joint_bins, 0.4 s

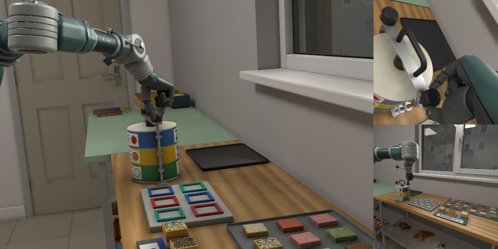R joints 75 111 -86 125 77 -43 19, 375 -418 1050, 0 0 -100, 100 2 0, 13, tips 11 27 124, 19 66 125, 6 45 70, -10 41 62, -21 40 56. Torso joints 778. Base. Camera -594 -1382 1272, 74 65 -18, 65 -76 -7

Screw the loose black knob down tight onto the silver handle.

128 128 128 128 128 128 128 48 126 113 131 125 142 131 128 128 128 128 128 128 128 128 128 128 128 128 128
